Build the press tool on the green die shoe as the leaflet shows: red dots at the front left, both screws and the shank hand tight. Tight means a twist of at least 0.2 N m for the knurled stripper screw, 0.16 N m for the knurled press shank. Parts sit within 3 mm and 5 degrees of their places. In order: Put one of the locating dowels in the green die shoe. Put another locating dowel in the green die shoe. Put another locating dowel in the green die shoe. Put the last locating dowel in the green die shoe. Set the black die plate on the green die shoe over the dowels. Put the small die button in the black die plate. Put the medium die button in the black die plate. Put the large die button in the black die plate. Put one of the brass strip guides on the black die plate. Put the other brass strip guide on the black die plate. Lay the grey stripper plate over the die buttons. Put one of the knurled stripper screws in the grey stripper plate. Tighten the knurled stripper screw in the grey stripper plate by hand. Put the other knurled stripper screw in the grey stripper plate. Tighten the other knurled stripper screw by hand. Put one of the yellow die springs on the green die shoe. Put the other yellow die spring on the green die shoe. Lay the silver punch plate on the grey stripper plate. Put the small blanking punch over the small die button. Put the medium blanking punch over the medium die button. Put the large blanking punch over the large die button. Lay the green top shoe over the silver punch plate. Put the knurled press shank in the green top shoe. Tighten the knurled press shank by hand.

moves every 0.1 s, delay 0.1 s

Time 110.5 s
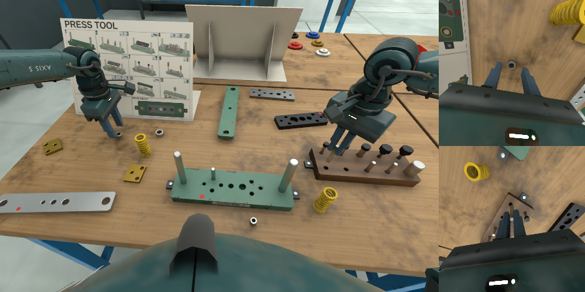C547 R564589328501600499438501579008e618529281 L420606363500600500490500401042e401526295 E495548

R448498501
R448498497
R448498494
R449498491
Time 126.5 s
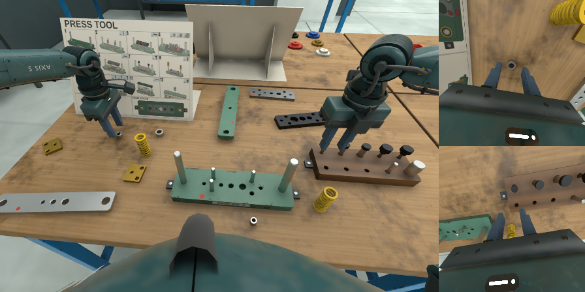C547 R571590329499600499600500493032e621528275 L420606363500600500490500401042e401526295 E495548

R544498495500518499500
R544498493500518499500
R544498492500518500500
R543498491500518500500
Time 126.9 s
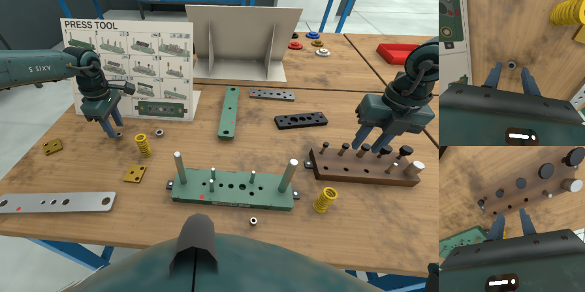C547 R590589327499600499594500466032e627531263 L420606363500600500490500401042e401527295 E495548

R539499491500516500500
R533500493500514499500
R523507496500510499500
R514514498500505500500
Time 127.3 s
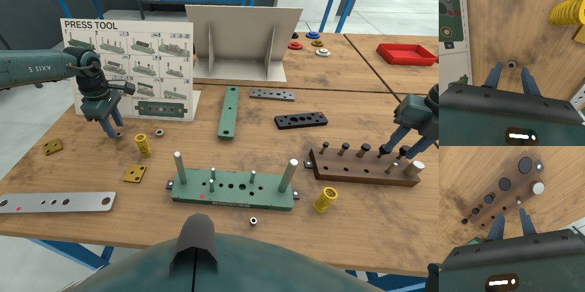C547 R608589322499600500582501443032e630533251 L420606363500600500489500401042e401527295 E495548

R506517499500502500500
R502515499
R500509500
R499503500
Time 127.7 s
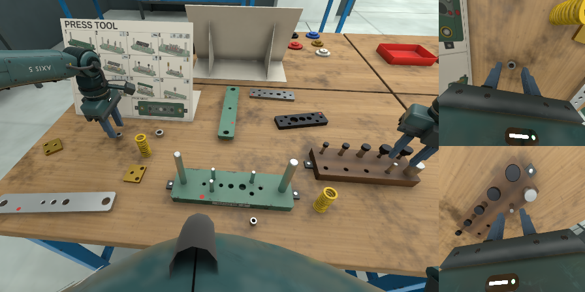C547 R610595322499600500580500440032e631534251 L420606363500600500490500401042e401527295 E495548

hold
R500500500
hold
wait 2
R500504500
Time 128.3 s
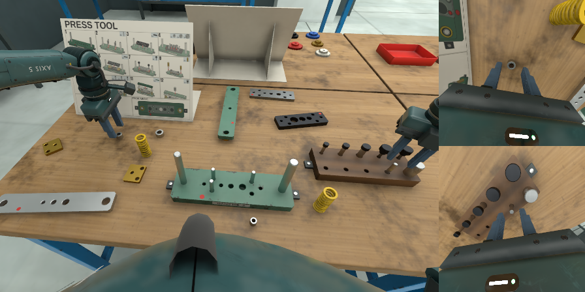C547 R610596322499600500580500440032e631534251 L420606363500600500490500401042e401527295 E495548

R500508500499500500500
R500513500
R500515500
R500513500
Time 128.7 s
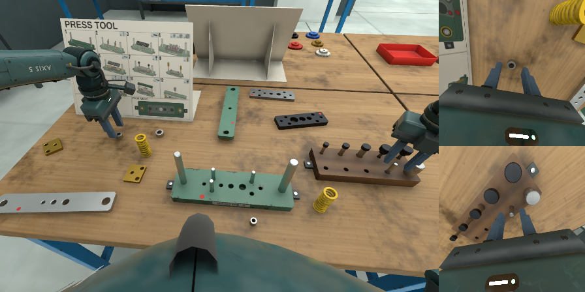C547 R610600322499600499580500440032e630534252 L420606363500600500489500401042e401527295 E495548

R500508500
R500504500
hold
hold
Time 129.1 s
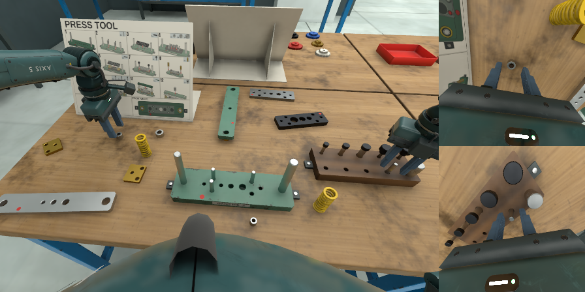C547 R610603322499600499580500440032e630534252 L420606363500600500489500401042e401527295 E495548

R500500500500500500468
hold
hold
hold
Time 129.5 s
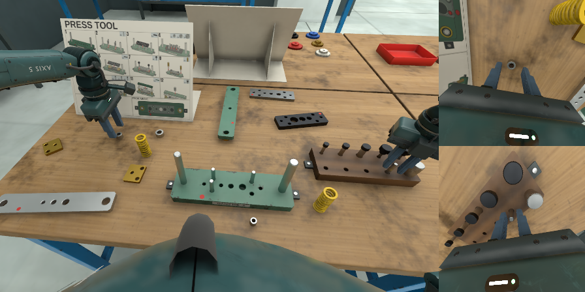C547 R610603322500600499580500440012e630534252 L420606363500600500489500401042e401527295 E495548

hold
hold
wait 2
R500492500
R500484500
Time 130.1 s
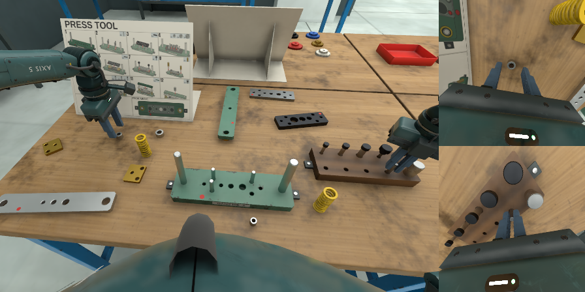C547 R610603322499600499580500440009e630534252 L420606363500600500490500401042e401527295 E495548

R500477500
R498473499
R490476498500501500500
R480481497500502500500
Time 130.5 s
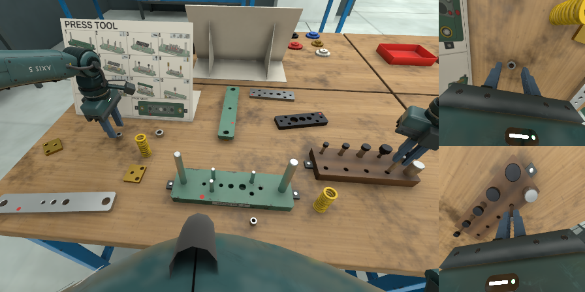C547 R609592321499600499580500440009e631533251 L420606363500600500490500401042e401527295 E495548

R467483495500503500500
R456482493500503500500
R451481492500504500500
R450482492499504500500e493490521
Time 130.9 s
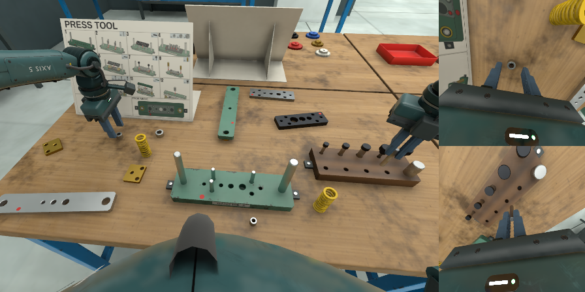C547 R594585320500600499577500437009e629532256 L420606363500600500490500401042e401527295 E495548

R449482492499504501500e491488526
R449481492500504500500e489486528
R449481491500504500500e486484530
R449481491500504501500
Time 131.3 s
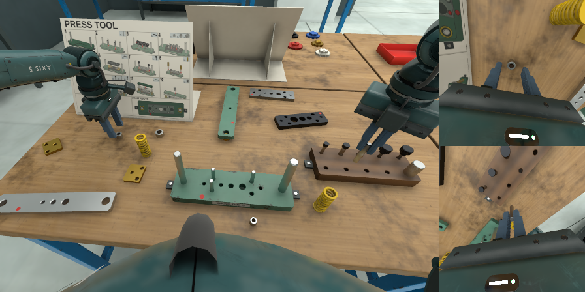C547 R572576317500600499573499432009e625525268 L420606363500600500489500401042e401526294 E495548

R449482492500505501500
R450482492500505501500
R449481492499504501500
R449482492499504500500
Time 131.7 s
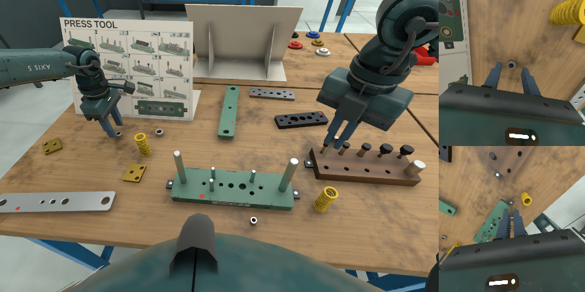C547 R550567314500600499569500427009e614517283 L420606363500600500490500401042e401526294 E495548

R448484492500504500500
R449490492500504501500e461480529
R455508493500504501500
R464528494500503501500
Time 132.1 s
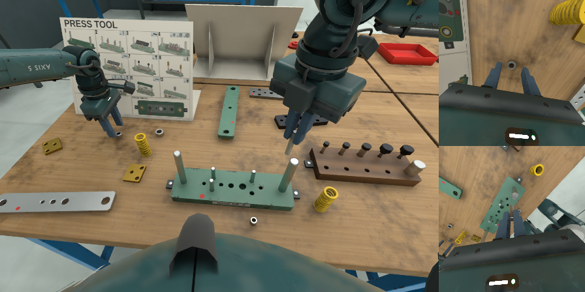C547 R528563311500600499564499423009e598510297 L420606363500600500490500401042e401526295 E495548

R479543496500502501500
R492551499
R499551500
R501546500
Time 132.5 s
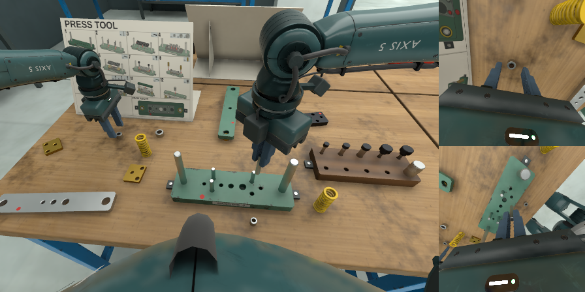C547 R520582310500600499562499421009e593519303 L420606363500600500489500401042e401527295 E495548

R501533500
R500520500
R500509499
hold
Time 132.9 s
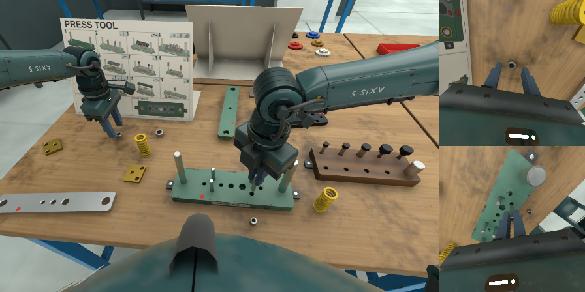C547 R520594310500600499562499421009e592524304 L420606363500600500489500401042e401527295 E495548

R500500500
hold
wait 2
R501504501e499498500
R501507501
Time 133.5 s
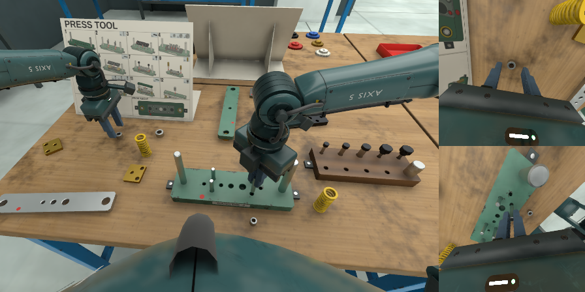C547 R520595310500600500562499421009e592524304 L420606363500600500490500401042e401527295 E495548

R500509501
R500510501
R500510500
R500509500
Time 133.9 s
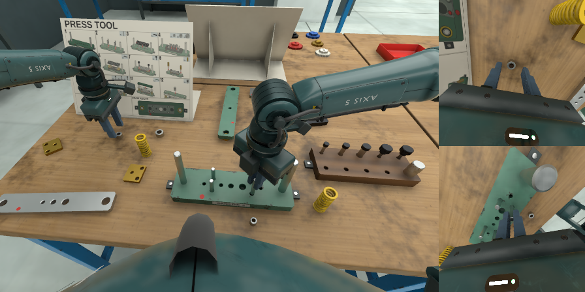C547 R520598310500600499562499421009e592525304 L420606363500600500490500401042e401527295 E495548

R501509501
R501507501
R501504500
hold
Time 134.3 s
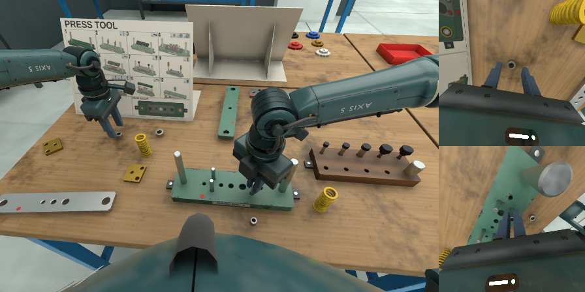C547 R520602310500600499562499421009e591527305 L420606363500600500490500401042e401527295 E495548

hold
R501502501500500499511
hold
R500501500
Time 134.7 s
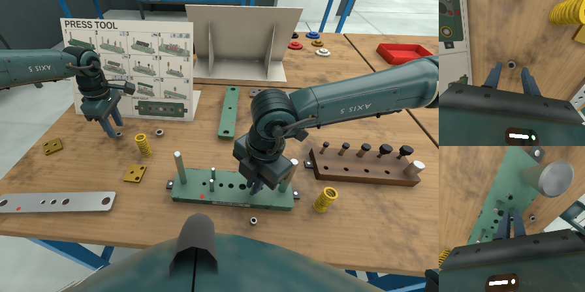C547 R520602310501600499562499421017e591528305 L420606363500600500490500401042e401527295 E495548

hold
hold
hold
R500493500
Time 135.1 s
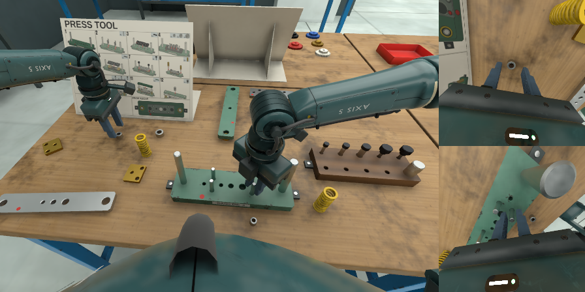C547 R520602310501600499562499421020e591528305 L420606363500600500490500401042e401527295 E495548

R500485500500500500540
R500472500500500500540
R500462501500500500540
R502460506500501500540
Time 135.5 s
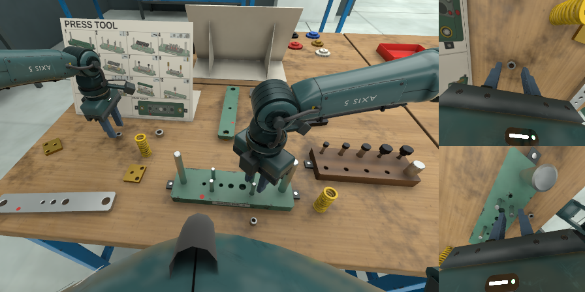C547 R520593310501600500562499422036e592522303 L420606363500600500490500401042e401526295 E495548

R505465512500502500536
R509480524500505500500
R512496536500507500500e504499497
R515506544499508500500e503503499
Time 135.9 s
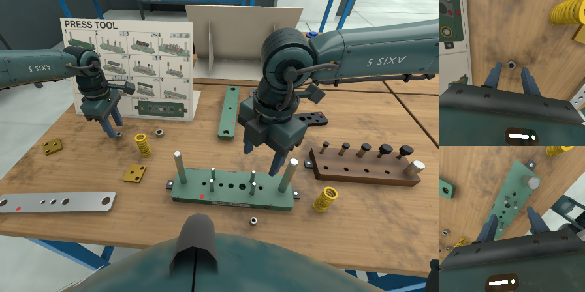C547 R523581318500600500558500418072e595519301 L420606363500600500489500401042e401527295 E495548

R516509547500509500500
R518511548501509500500
R520512547501509500500
R523512545500509500500
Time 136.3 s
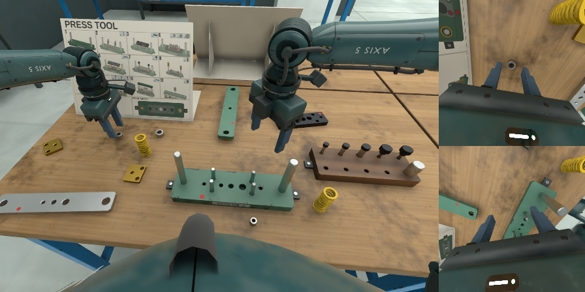C547 R531586338500600499547500412076e595522302 L420606363500600500490500401042e401527295 E495548

R526511544500509500500
R529512542501510499500
R532512541501510499500
R535511538501509500500
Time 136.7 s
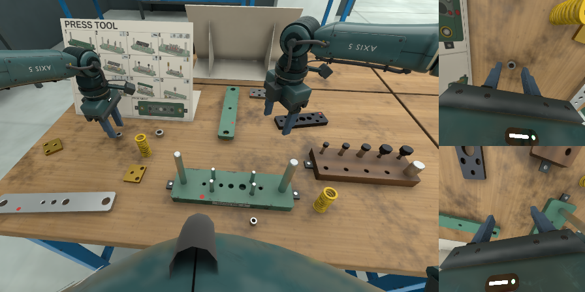C547 R543591356500600499534499406076e593526303 L420606363500600500490500401042e401527295 E495548

R537511536501509500500
R539511534501509500500
R538511532501509500500
R535510529501508500500
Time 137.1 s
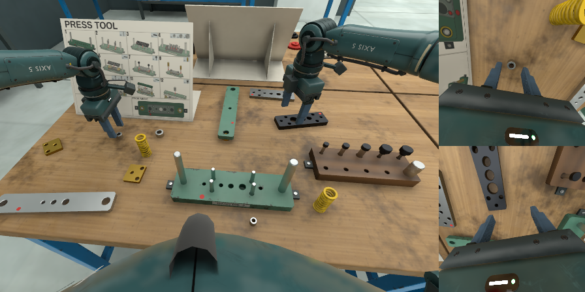C547 R560595371500600499520499402076e591531305 L420606363500600500489500401042e401527295 E495548

R530510525501507499500
R520513517501505499500
R511518510500503500500
R504519504
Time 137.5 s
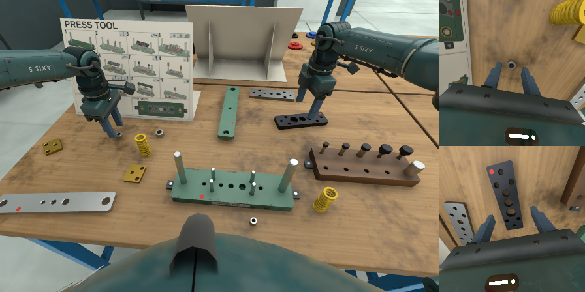C547 R572600379500600500512500401076e586535307 L420606363500600500490500401042e401527295 E495548

R501516501
R500509500
hold
hold
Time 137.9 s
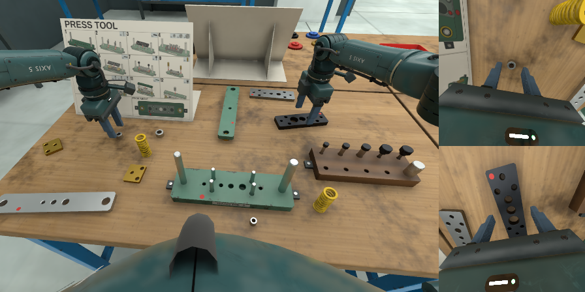C547 R573605380500600500511500401076e585537308 L420606363500600500490500401042e401527295 E495548

hold
hold
R500503501
R499508501
R498513501501500499500
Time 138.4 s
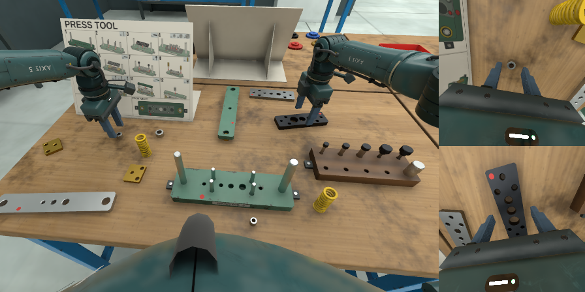C547 R572607380500600500511500401076e585538308 L420606363500600500490500401042e401527295 E495548

R499516501
R500514500500500500500
R500509500
hold
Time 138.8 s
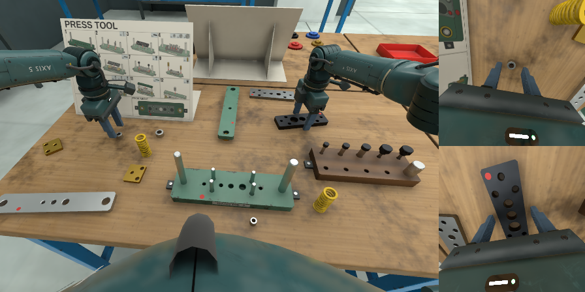C547 R572612380501600500511500401076e583541308 L420606363500600500489500401042e401527295 E495548

R500501500
R500500500500500500460
R500500500500500500460
R500500500500500500460
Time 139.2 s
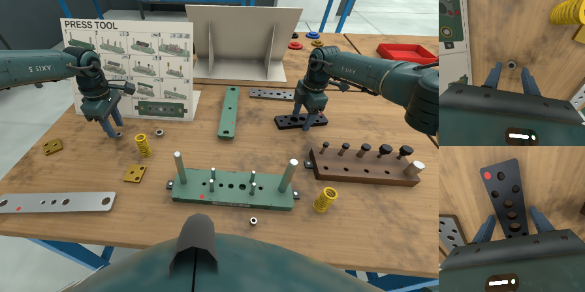C547 R572613380501600500511500401065e583541308 L420606363500600500489500401042e401527295 E495548

R500500500500500500460
R501500500500500500460
R500500500500500500490
R500500500500500500490
R500500500500500500490
hold
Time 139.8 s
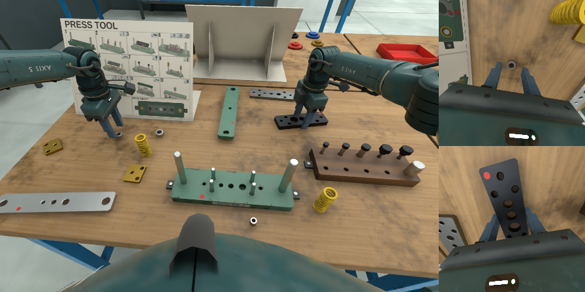C547 R572613380501600500511500401054e583541308 L420606363500600500490500401042e401527295 E495548

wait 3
R500493500
R500486500500499500500
R497479498501495500500
R492477493501489500500
R485479487500480500500
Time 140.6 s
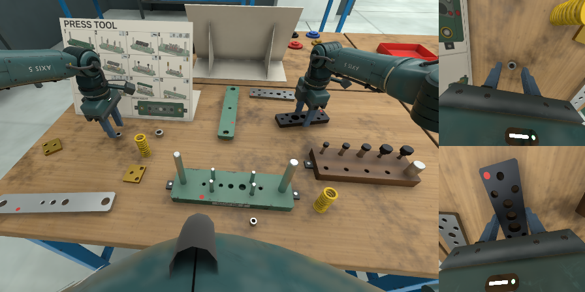C547 R572609379501600500514500401054e585539307 L420606363500600500490500401042e401527294 E495548

R479485482500472500500e513486495
R475489478500467500500e513489494
R473490476500464500500e511492494
R473490475500463500500e508492496
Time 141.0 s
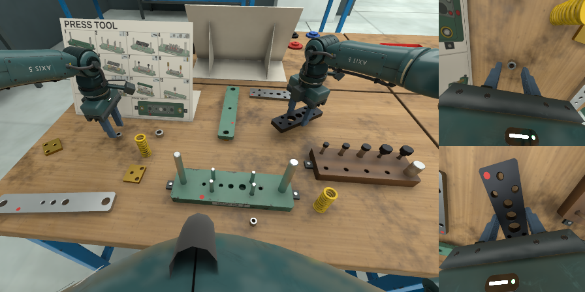C547 R563604373501600500551500414054e591534305 L420606363500600500490500401042e401527294 E495548

R472490475500463500500e505493497 Le500499500
R473491475499463500500e503494498
R473490476499464500500e501494499
R473490475500464500500e500494500
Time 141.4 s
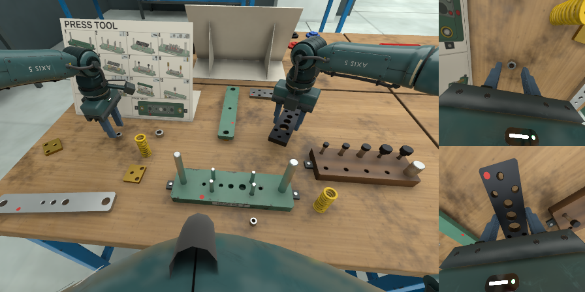C547 R550601361501600499592499461054e593531303 L420606363500600500490500401042e401526294 E495548

R472490475500463501500e500496500
R473491475500463500500e496495502
R473491476500463500500e494494503
R472490475500463500500
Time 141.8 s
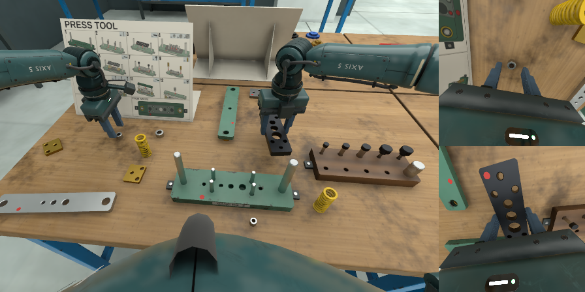C547 R538598351501600500599499516054e592529304 L420606363500600500489500401042e401526294 E495548

R473490475500464500500
R473491475499464500500
R473491476499463500500
R473491475500463500500
